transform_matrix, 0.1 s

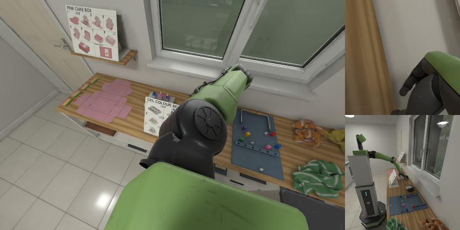R -12 -741 890, -42 -24 -87, 52 -85 -2, 14, tips 15 26 124, 15 68 125, 6 44 74, -10 40 66. Base. Head -72 56. Camera 73 -68 1604, 17 -53 -83, -95 -31 0
matrix: 0.740 0.523 -0.422 -0.012 0.464 -0.852 -0.241 -0.741 -0.486 -0.017 -0.874 0.890; gripper: 0.014; thumb: 0.015 0.026 0.124; index: 0.015 0.068 0.125; middle: 0.006 0.044 0.074; ring: -0.010 0.040 0.066
base: 0.000 0.000 0.000
head: -1.257 0.977

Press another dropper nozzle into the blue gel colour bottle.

matrix: 0.758 0.477 -0.444 -0.036 0.414 -0.879 -0.237 -0.739 -0.504 -0.004 -0.864 0.889; thumb: 0.015 0.027 0.124; index: 0.015 0.067 0.125; ring: -0.010 0.041 0.065
base: 0.000 0.000 0.001
